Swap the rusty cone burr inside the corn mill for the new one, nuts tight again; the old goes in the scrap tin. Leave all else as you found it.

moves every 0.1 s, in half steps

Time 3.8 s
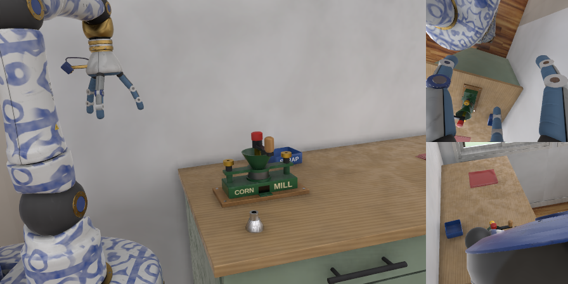C513 R429521465501600501500499600142t500418647i571541647m429541647e421470384

hold
R500494500
R500484500e500484500
R500468500e500466500
R500454500e500456500
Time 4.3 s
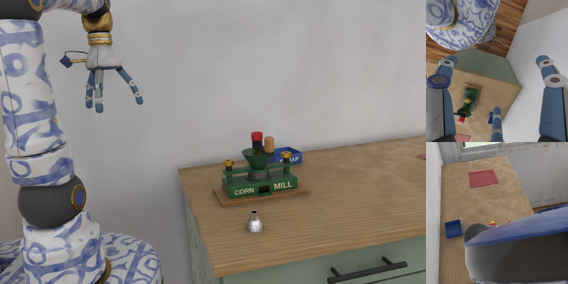C513 R429516465501600501500499600142t500418647i571541647m429541647e421467384

R500448500e500456500
R500450500e500456500
R500452500e500456500
R500456500e500456500
R500456500e500456500
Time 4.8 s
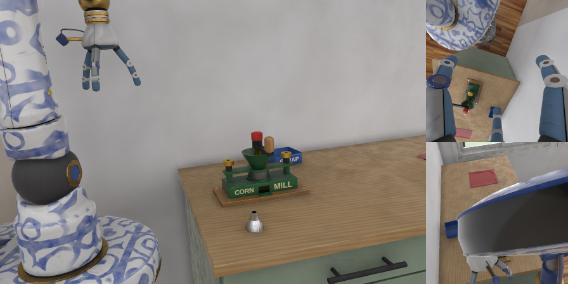C513 R429503465501600501500499600142t500418647i571541647m429541647e421455384

R500456500e500456500
R500460500e501456498
R500472500e499458497
hold
hold
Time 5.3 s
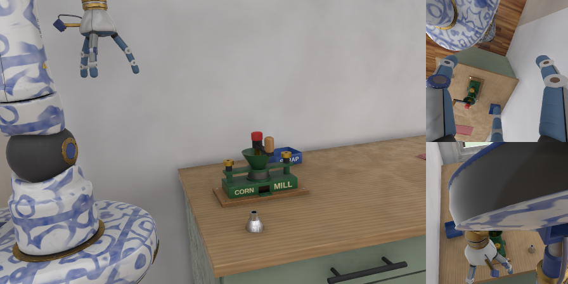C513 R429496465501600501500499600142t500418647i571541647m429541647e421445384

hold
hold
R501498498
hold
B501495506
B503486516
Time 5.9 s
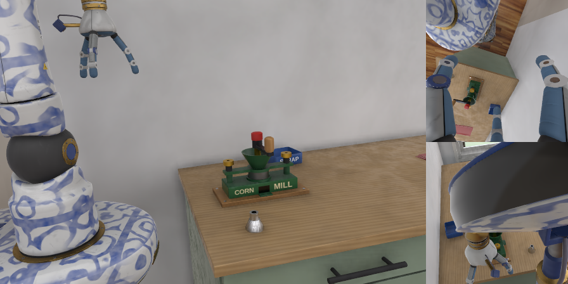C513 R428496464500600500499500600142t500418647i571541647m429541647e421445384

B506476528
B509466538
B511458548
B513450557
B515444564
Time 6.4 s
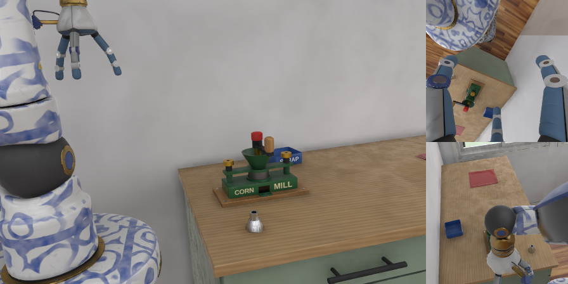C513 R421496445500600501482500598142t500418647i571541647m429541647e427445367

B517440569
B518437573
B519436575
B519436575
B518437572
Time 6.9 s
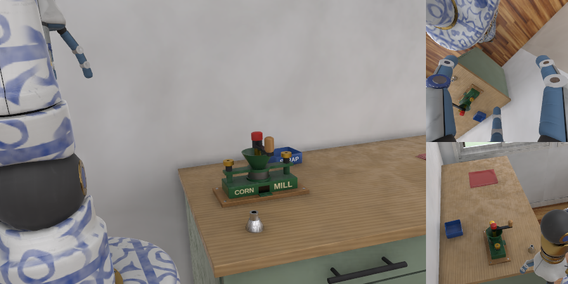C513 R417496415500600501457499590142t500418647i571541647m429541647e443445341

B516440568
B515446562
B513453555
B511460546
B508468536
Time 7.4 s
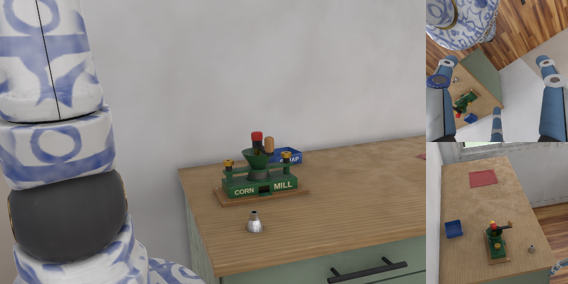C513 R420496391500600501439499579142t500418647i571541647m429541647e461445323

B505478525
B502488514
B501495507
B503494508
B506487516
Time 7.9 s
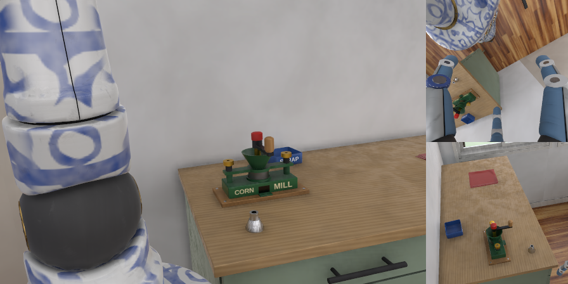C513 R421496386500600501435500576142t500418647i571541647m429541647e466445320

B509478527
B512471536
B515465545
B519459553
B522453560
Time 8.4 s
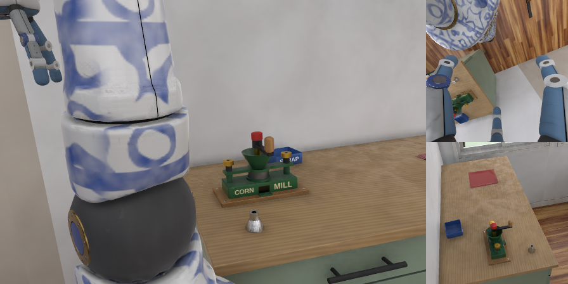C513 R427496372500600501424500565142t500418647i571541647m429541647e481445314

B524449566
B526445571
B528441576
B530438580
B531437582
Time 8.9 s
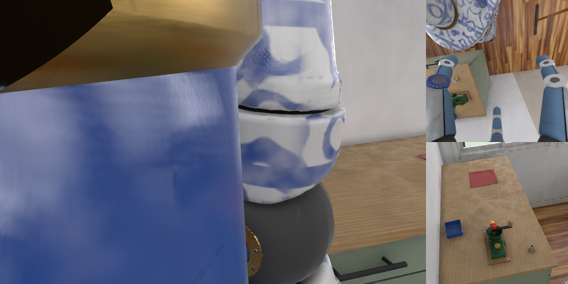C513 R444496351500600501409499542142t500418647i571541647m429541647e510445310

B531436583
B531436584
B531436584
B531438581
R499500502 B529440578
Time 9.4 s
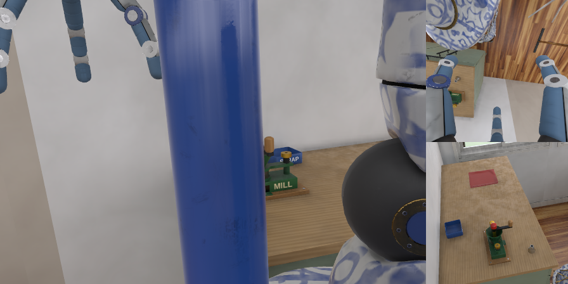C513 R468496334499600501401499513142t500418647i571541647m429541647e544445314

B527443574
B525446569
B523451563
B520457556
B517462548
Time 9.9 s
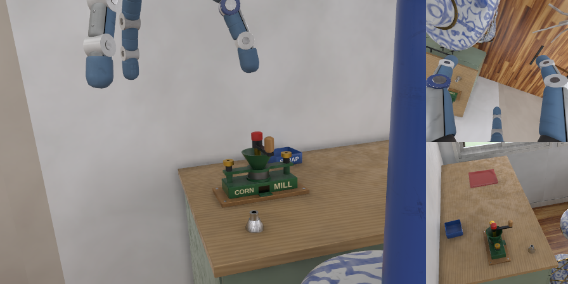C513 R489496326499600500401499489142t500418647i571541647m429541647e568445325

B514468540
B511475532
B507483522
B504490513
hold
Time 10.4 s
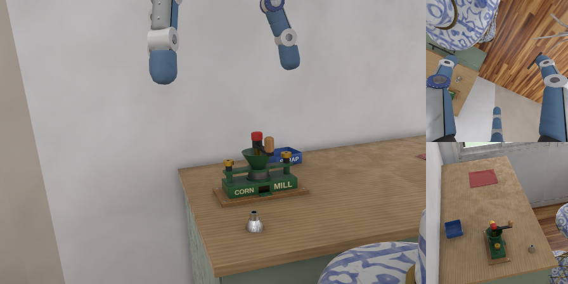C513 R498496324499600500402499480142t500418647i571541647m429541647e578445332

hold
hold
hold
hold
R500500524500532500500t500504500i496498500m504498500
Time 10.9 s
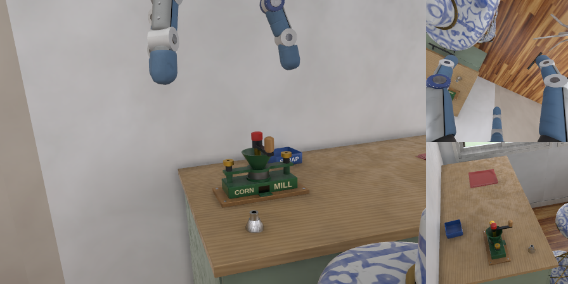C513 R498496325499600500402499483142t500418647i571541647m429541647e578445332

R500500553500564500500t500510500i492495500m508495500
R501502584500578500500t500512500i490494500m510494500
R502502605500580500500t500510500i491495500m509495500
R505504617500582500500t500507500i491495500m509495500
R507506622500582500500t500505500i491495500m509495500
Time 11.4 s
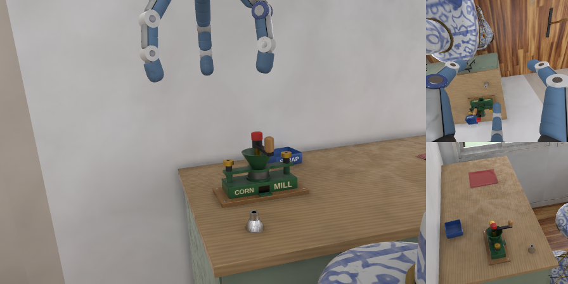C513 R499497350500600500415500553115t500434647i556533647m444532647e578445333

R508508625500584500500t500505500i491495500m509495500
R509510623502586501500t500506500i491495500m509495500
R512512622503588499500t500507500i491495500m509495500
R513512623503590499500t500508500i491494500m509495500
R515516624501592498500t500508500i490494500m510494500
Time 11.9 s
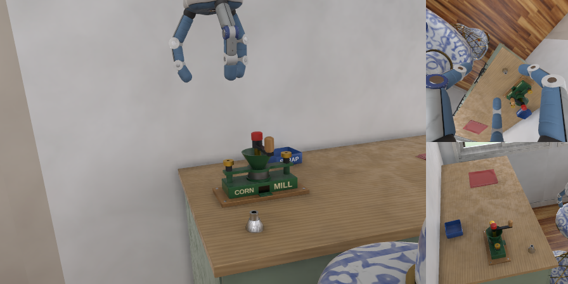C513 R502500383500600499479500598087t500444647i543525647m457525647e570445336

R518518623500594500500t500508500i490494500m510494500
R520520622502594501500t500508500i489494500m510494500
R521522620503594499500t500508500i489494500m511494500
R521524620503594499500t500511500i494497500m510495500e443518546
R523526621503594499500t500512499i495497499m505497499
